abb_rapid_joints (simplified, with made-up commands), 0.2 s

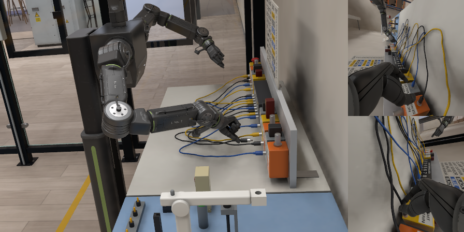R joints 13 65 -31 110 74 -33 -72, 505 -272 55, 64 -10 -76, 15 99 0, 0, tips 12 28 105, 14 43 105, 6 37 56, -9 35 50, -18 33 46. L joints 8 100 -35 100 161 -39 -143, 455 420 144, 64 -2 -77, 0 100 -3, 19, tips 13 -18 105, 13 -62 106, 5 -36 62, -8 -34 56, -18 -32 50. Torso joints 778. Base. Camera 486 -1642 721, -14 92 -38, 99 11 -10
T_ROB_R: MoveAbsJ [12.9,64.6,-31.0,110.2,74.4,-32.7,-71.6], v10, fine, tool0;
T_ROB_R: g_MoveTo 0.0;
T_ROB_R: Set_thumb [12.2,28.4,105.2];
T_ROB_R: Set_index [14.0,43.0,105.4];
T_ROB_R: Set_middle [5.6,37.0,55.5];
T_ROB_R: Set_ring [-8.5,34.5,50.1];
T_ROB_R: Set_little [-17.6,33.5,45.6];
T_ROB_L: MoveAbsJ [8.2,99.8,-34.8,100.3,160.9,-39.0,-143.2], v10, fine, tool0;
T_ROB_L: g_MoveTo 19.0;
T_ROB_L: Set_thumb [12.9,-17.5,104.5];
T_ROB_L: Set_index [12.6,-61.9,105.6];
T_ROB_L: Set_middle [5.0,-36.4,62.3];
T_ROB_L: Set_ring [-8.0,-33.5,55.5];
T_ROB_L: Set_little [-17.6,-32.4,49.5];
Set_torso [778.3];
Set_base [0.0,0.0,0.0];

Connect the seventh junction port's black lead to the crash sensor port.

T_ROB_R: MoveAbsJ [14.0,71.7,-28.0,110.5,86.7,-35.7,-80.3], v200, fine, tool0;
T_ROB_R: Set_thumb [13.2,39.4,102.2];
T_ROB_R: Set_index [15.9,33.0,102.4];
T_ROB_R: Set_middle [5.6,37.0,55.4];
T_ROB_R: Set_ring [-8.9,34.9,49.9];
T_ROB_R: Set_little [-17.5,34.2,44.7];
T_ROB_L: g_MoveTo 18.7;
T_ROB_L: Set_thumb [12.9,-17.8,104.5];
T_ROB_L: Set_index [12.3,-61.7,105.5];
T_ROB_L: Set_middle [4.7,-36.9,61.9];
T_ROB_L: Set_ring [-8.0,-33.5,55.6];
T_ROB_L: Set_little [-17.3,-32.4,49.4];
Set_base [0.2,0.0,0.0];
